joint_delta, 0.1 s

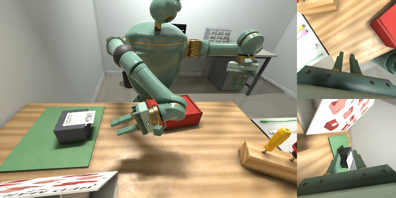R joints 118 -9 -135 51 141 -150 101, 647 -196 138, 9 -94 -32, 4 -32 95, 40. L joints 122 75 -84 123 137 -121 44, 465 348 180, 22 1 -98, -69 -70 -17, 20. Torso joints 189. Base. Camera 970 -140 498, -80 11 -59, 10 99 5

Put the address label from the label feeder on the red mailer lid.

R509505497519506503508500 L505501500507505496508500 B489495499
